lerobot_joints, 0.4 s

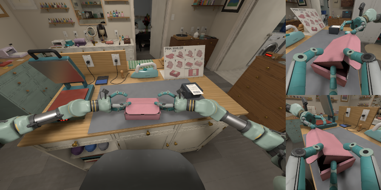R joints 41 58 -52 120 -90 29 -101, 485 -102 994, 41 88 -25, 74 -48 -47, 61, tips 0 -38 147, 33 19 147, -33 20 147. L joints 61 60 -78 119 -72 14 -107, 488 89 995, 39 -89 -25, -76 -46 46, 61, tips 0 38 147, 33 -19 147, -34 -20 147. Torso joints 364. Base. Head -1 43. Camera 107 -1 1404, 73 -1 -68, -2 -100 0
{"right_j1.pos": 40.5, "right_j2.pos": 57.5, "right_j3.pos": -51.8, "right_j4.pos": 119.8, "right_j5.pos": -90.2, "right_j6.pos": 28.5, "right_j7.pos": -100.7, "right_grip.pos": 43, "right_thumb_x.pos": 0.0, "right_thumb_y.pos": -38.1, "right_thumb_z.pos": 146.9, "right_index_x.pos": 32.8, "right_index_y.pos": 19.0, "right_index_z.pos": 146.9, "right_middle_x.pos": -33.5, "right_middle_y.pos": 20.4, "right_middle_z.pos": 147.2, "left_j1.pos": 60.5, "left_j2.pos": 60.0, "left_j3.pos": -78.4, "left_j4.pos": 118.9, "left_j5.pos": -72.0, "left_j6.pos": 13.9, "left_j7.pos": -107.4, "left_grip.pos": 43, "left_thumb_x.pos": 0.0, "left_thumb_y.pos": 38.3, "left_thumb_z.pos": 146.9, "left_index_x.pos": 33.0, "left_index_y.pos": -19.0, "left_index_z.pos": 146.6, "left_middle_x.pos": -33.5, "left_middle_y.pos": -20.0, "left_middle_z.pos": 146.8, "t1.pos": 363.8, "forward.pos": 0.0, "left.pos": 0.0, "turn_left.pos": 0.0, "pan.pos": -0.9, "tilt.pos": 43.0}

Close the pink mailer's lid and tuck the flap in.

{"right_j1.pos": 39.9, "right_j2.pos": 57.6, "right_j3.pos": -51.8, "right_j4.pos": 119.9, "right_j5.pos": -90.1, "right_j6.pos": 27.5, "right_j7.pos": -101.6, "right_grip.pos": 40, "right_thumb_x.pos": 0.0, "right_thumb_y.pos": -34.8, "right_thumb_z.pos": 146.5, "right_index_x.pos": 32.5, "right_index_y.pos": 18.9, "right_index_z.pos": 146.9, "right_middle_x.pos": -31.5, "right_middle_y.pos": 17.5, "right_middle_z.pos": 146.2, "left_j1.pos": 59.9, "left_j2.pos": 59.9, "left_j3.pos": -78.1, "left_j4.pos": 119.0, "left_j5.pos": -72.0, "left_j6.pos": 13.2, "left_j7.pos": -108.2, "left_grip.pos": 41, "left_thumb_x.pos": 0.0, "left_thumb_y.pos": 36.0, "left_thumb_z.pos": 146.4, "left_index_x.pos": 33.0, "left_index_y.pos": -19.3, "left_index_z.pos": 146.5, "left_middle_x.pos": -31.7, "left_middle_y.pos": -18.4, "left_middle_z.pos": 146.3, "t1.pos": 363.9, "forward.pos": 0.0, "left.pos": 0.1, "turn_left.pos": 0.0, "pan.pos": -1.1, "tilt.pos": 42.9}
